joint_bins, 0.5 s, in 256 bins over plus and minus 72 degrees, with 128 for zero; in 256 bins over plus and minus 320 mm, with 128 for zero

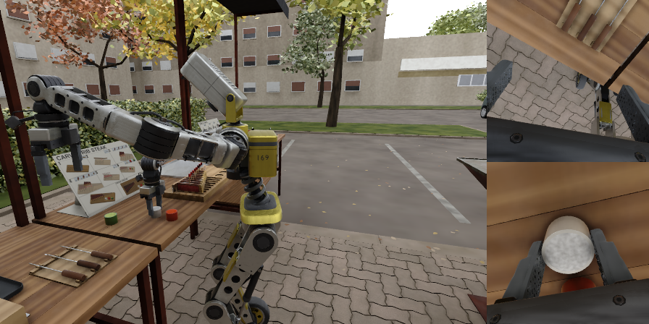R joints 78 13 -93 95 -102 85 100, 392 14 29, 0 0 -100, -30 -95 0, 48. L joints 121 58 -98 71 -80 113 -166, 464 419 323, 0 0 -100, 0 -100 0, 110. Torso joints 395. Base. Camera -6 1061 518, 1 -97 -26, -100 -1 -1

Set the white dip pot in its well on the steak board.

130 128 129 129 129 129 128 99 128 128 128 128 128 128 128 255 128 128 128 128
